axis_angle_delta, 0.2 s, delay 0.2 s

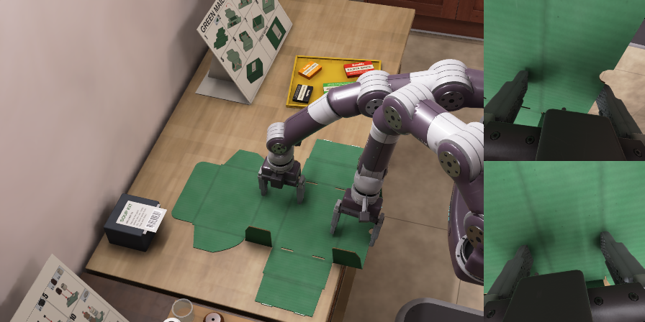R 583 -48 15, 0 0 -100, 100 0 0, 93. L 367 29 18, 11 26 -96, -99 2 -11, 94. Base. Camera 190 1063 1489, 27 -61 -75, -94 -33 -7

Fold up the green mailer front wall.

right position: -0.3 0.0 -1.0; rotation: -0.10 0.90 0.43 0.6; gripper: 9.4
left position: 1.1 -0.1 2.4; rotation: -0.10 0.96 0.26 2.2; gripper: 9.4
base: 0.0 0.0 0.0
